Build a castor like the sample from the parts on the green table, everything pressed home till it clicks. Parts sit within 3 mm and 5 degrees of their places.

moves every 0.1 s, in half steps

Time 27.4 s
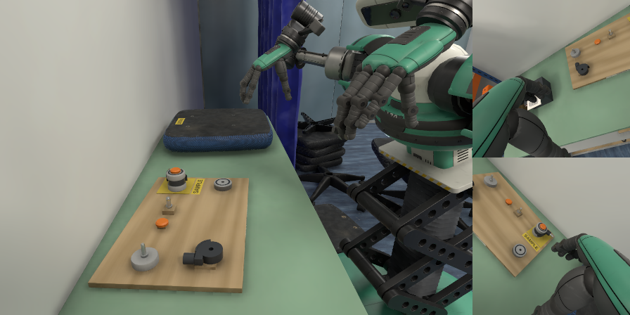C522 R519540451500600500402500479096t515488623i521606624m504606625r487607622l472604602e544518537 L549531356501600500598499522096t515512623i521394624m504394625r488393622l472396602e624530311

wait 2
Li501500500r500511501l500502501
Li502500500m501500500r500542494l502524507
Li502500500m502500500r502564467l506554496
Lr503551448l507561468
Lr502522455l504538454
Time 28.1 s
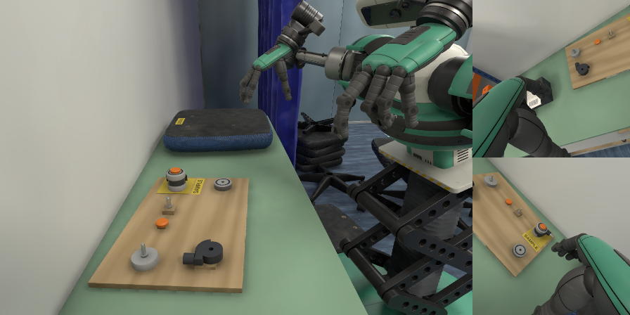C522 R519540451500600500402500479096t515488623i521606624m504606625r487607622l472604602e544518537 L549531356501600500598499522096t515512623i523394624m506394625r489457591l477450598e624530311

Lr501503476l502512463
Ll500500486
Lr500501497l501500498
Lr500500498l501500498
Ri501500500r500489501l500498501
Ri502500500m501500500r500458494l502476507
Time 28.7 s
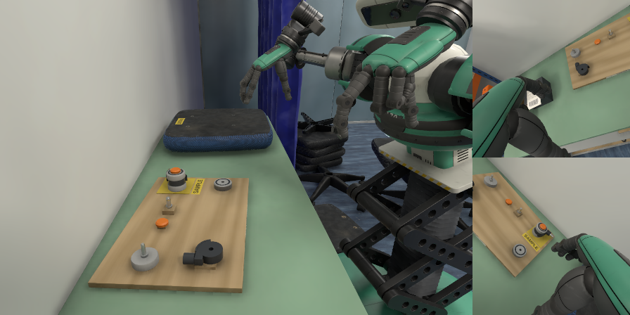C522 R519540450500600500402500479096t515488623i521606624m504606625r487604622l472604603e544518537 L549531356501600500598499522096t515512623i523394624m506394625r490460566l479461561e624530311

Rm502500500r502437467l506446496 Ll500500499
Rm502500500r503449447l507439468
Ri501500500r502476456l505461455
Rr501496479l501489465 Ll500500499
Rl500501483
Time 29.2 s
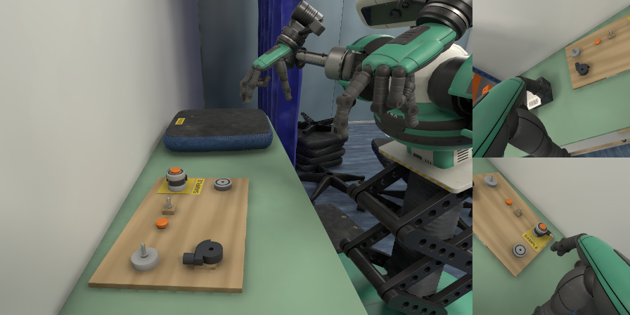C522 R519540451500600500402500479096t515488623i524605624m506606625r490540571l479538566e544518537 L549531356501600500598499522096t515512623i523394624m506394625r490460566l479461560e624530311

Ri500498501r500501495 Li501502501
R491506497t500506501i500491501m500494500l501500497 L490506502500494500500t500494501i501509501m500506500
R479514490t500511501i500486501m500488500 L475518503500486500500t500489501i500513501m500512500
R457528481t500511501i500488500m500488500 L452536507500474500500t500492501i500507500m500512500e441520507
R437540473t500513500i500490499m500488500 L431552508500460500500t500494500i500504500m500505500e429514510
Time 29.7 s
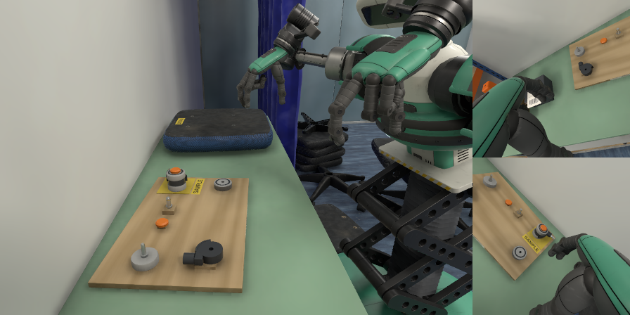C522 R515543449500600500402500479081t515498624i524592626m506596625r490540566l479539560e542520536 L545535356501600501595499531083t515503624i524406626m506404625r490460566l479461560e617533312

R423550465t500513500i500489500m500488500 L417562511500452500500t500498500i500501500e417508517
R414556462t500513500i500488500m500488500 L408566512500448500500t500487501i500507500m500505500r500500499l500499499e411504523
R412558462t500513500i500489500m500488500 L404570513499446501500t500498500i500501500m500502500r500501500l500499500e411498528
R410558461499498501500t500510500i500495500m500493500 L404572513499444501500t500487501i500505501m500506500r500500499l500500499e410490536
R414554462t500503500i500496500m500495500 L404572513500444503500t500504500i500497500m500499500r500500501l500500501e413484541
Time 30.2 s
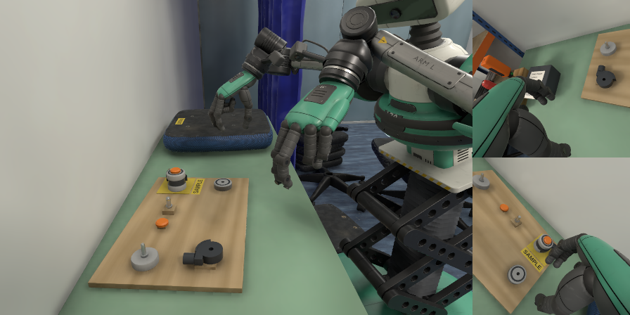C522 R493557439501600501402501479046t515516624i523576625m506579625r490540566l479539560e536525526 L522552359501600501572499570071t515495625i524410626m506409625r490460566l478461559e595533318

R420552465t500502500m500496500 L404574513500444503500e413480550
R433542471t500504499i500497499m500497499l500500499 L403572512499444501500t500507499e413476558
R453530480t501517497i499491499m500491498r500500497l500500497 L404572513500444500500e412474568
R473518488t500504500i500498500m500498500r500500499l500500499 L408568512501446501500e415486576
R489506495t500496501i500503501m500501501r500500501l500500501 L412564510500448503500e421506585
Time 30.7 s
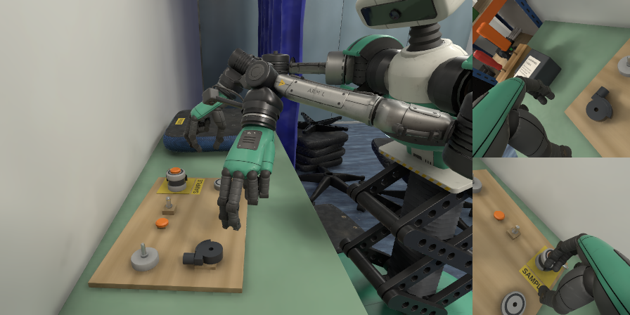C522 R479567432500600500402501478027t516528623i523569625m506571624r490540564l479539558e532529517 L497571361501600500530499595076t515499624i524408626m506408625r490460566l478461560e572528333

L428552508500458503500e438516579
L448542508500468503500
L470524505501482501500
L489512503501492501500
hold
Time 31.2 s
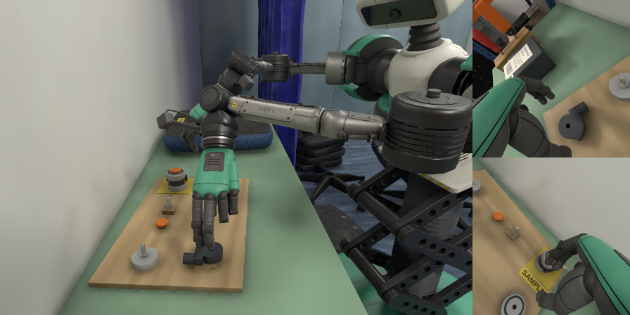C522 R478567432500600500402500478041t515519624i523575626m506574625r490540566l479539560e532529517 L485580363500600500507500600077t515499624i524408626m506408625r490460566l478461560e562531347

hold
L501498499500500500500
hold
L501504499t500496500i500503500m500503500
L504518499t500495500i500504500m500505500
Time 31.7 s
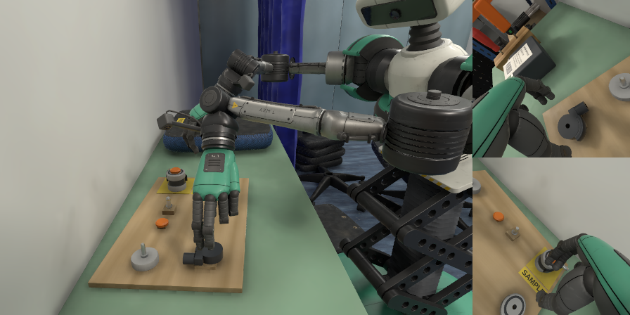C522 R478567432500600500402500478041t515519624i523575626m506574625r490540566l479539560e532529517 L486581363500600500506500600073t515497624i524409626m506409625r490460566l478461560e562531347

L507534498t500495500i500504500
L507546498t500495500i500504500m500505500
L504552499t500495500i500504500m500505500
L503548497t500495500i500504500m500505500
L501538499t500496500i500504500m500505500
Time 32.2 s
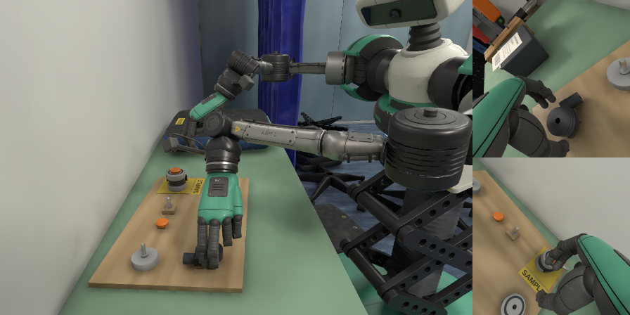C522 R478567432500600500402500478041t515519624i523575626m506574625r490540566l479539560e532529517 L487592362500600500507500600059t515490624i524415626m506417625r490460566l478461560e563537346

L500518500t500496500i500505500m501505500
L501506501t500496500i500505500m501505500
Lt500496500i500505500m500505500
Lt500496500i500505500m500505500
Lt500496500i500505500m500505500
